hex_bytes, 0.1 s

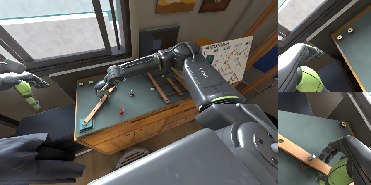R -211 464 343, -3 100 -1, -93 -2 36, 29, tips 16 25 124, 24 69 125, 6 69 125, -10 40 66, -22 39 60. L -385 293 222, 0 100 0, 36 0 -93, 96, tips 15 12 123, 21 -106 124, 4 -106 125, -13 -107 122, -28 -104 102. Base. Head -21 51. Camera 499, 0 78 63, 100 0 0

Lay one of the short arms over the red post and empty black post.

7F47EC7BA80A7ED82AA5E7FA7EC80080080D80080080E800800800800800800800800800800800800800000800800800800800800800800800800800800800800800800800800800800
